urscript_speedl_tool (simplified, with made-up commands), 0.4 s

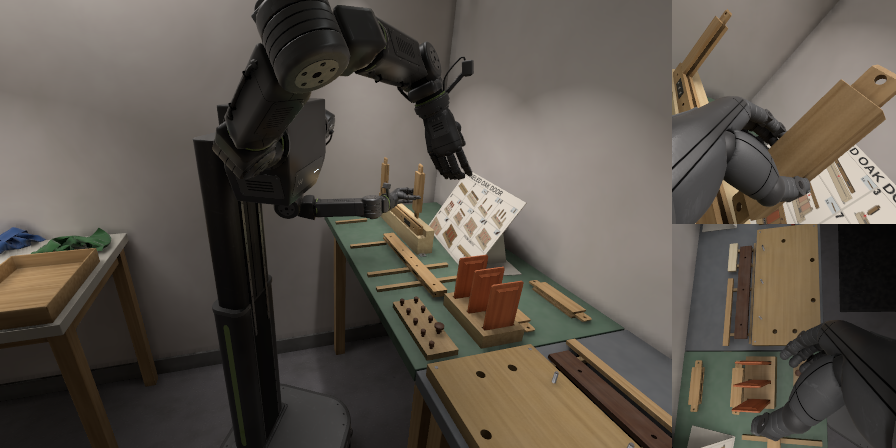R 261 158 714, 60 62 50, -5 65 -76, 63, tips 13 1 104, 18 77 106, 3 77 106, -10 77 102, -23 78 90. L 299 418 1252, 100 5 1, 1 5 -100, 38, tips 13 -14 104, 18 -64 105, 4 -65 105, -10 -65 102, -23 -61 92. Base. Camera 640, 0 39 92, 100 0 0

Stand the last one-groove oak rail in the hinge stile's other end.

right: speedl(in_tool([0.000, 0.001, -0.001, 0.00, 0.00, 0.00]), a=5)
right: rq_move(56)
right: set_thumb([0.000, 0.000, 0.000])
right: set_index([0.000, 0.000, 0.000])
right: set_middle([0.000, 0.000, 0.000])
right: set_ring([0.000, 0.000, 0.000])
right: set_little([0.000, 0.000, 0.000])
left: speedl(in_tool([-0.019, 0.000, 0.007, 0.00, 0.00, 0.00]), a=5)
left: rq_move(182)
left: set_thumb([0.000, 0.000, 0.000])
left: set_index([0.000, 0.000, 0.000])
left: set_middle([0.000, 0.000, 0.000])
left: set_ring([0.000, 0.000, 0.000])
left: set_little([0.000, 0.000, 0.000])
set_base([0.000, 0.000, 0.000])
